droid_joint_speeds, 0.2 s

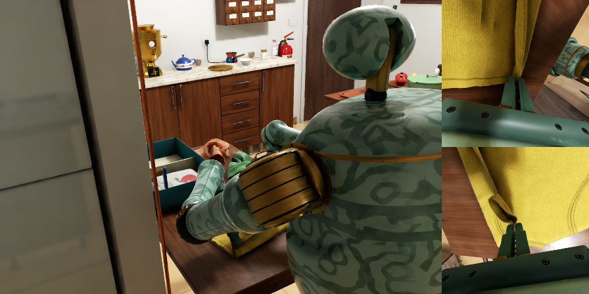R joints 54 22 -45 75 101 -136 -10, 517 -201 859, -15 0 -99, 98 9 -15, 4. L joints 56 7 -58 62 118 -138 14, 435 60 824, -48 -5 -88, -87 -8 48, 5. Torso joints 341. Base. Camera -336 610 1520, 77 -51 -38, -57 -82 -5

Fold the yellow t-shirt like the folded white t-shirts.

[0.06, -0.31, 0.12, -0.70, -0.55, 0.37, -0.64, 0.95, 0.09, -0.20, 0.05, -0.57, 0.03, -0.06, -0.25, 0.94, 0.001, 0.000, 0.000, 0.00]
